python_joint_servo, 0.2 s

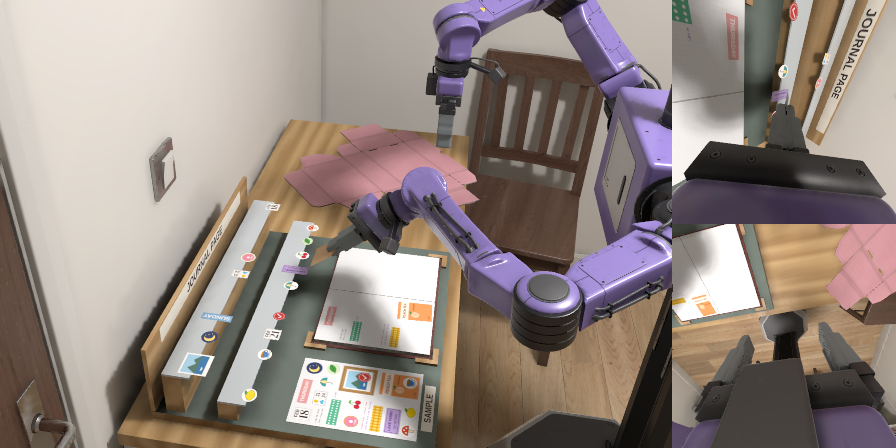R joints 143 24 58 95 106 100 -156, 459 -80 285, 0 0 -100, 0 -100 0, 94. L joints 80 46 98 107 15 82 134, 639 160 137, 75 0 -66, 66 0 75, 0. Torso joints 725. Base. Camera 455 1256 919, 14 -82 -55, -98 -18 2
right.servo_j([2.497, 0.418, 1.009, 1.666, 1.847, 1.751, -2.730])
right.gripper.move(0.094)
left.servo_j([1.390, 0.803, 1.706, 1.860, 0.268, 1.438, 2.333])
left.gripper.move(0.000)
torso.move(0.725)
base.move(0.000, 0.000, 0.000)

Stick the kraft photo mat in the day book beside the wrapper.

left.servo_j([1.388, 0.935, 1.691, 2.022, 0.392, 1.532, 2.283])
